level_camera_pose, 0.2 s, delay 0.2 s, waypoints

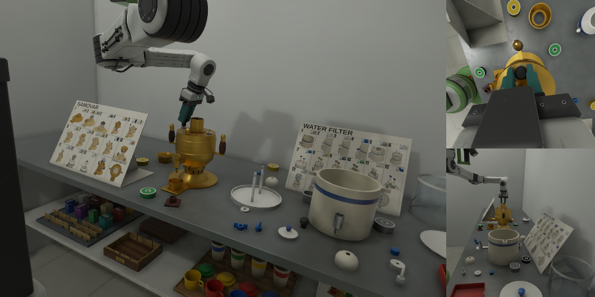R -140 216 1126, -30 94 16, 46 0 89, 26. Base. Camera 469, 2 28 96, 100 -9 0
R465554531470594516546500589026 B500500500

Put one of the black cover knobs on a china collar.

R465555531470594516546500589040
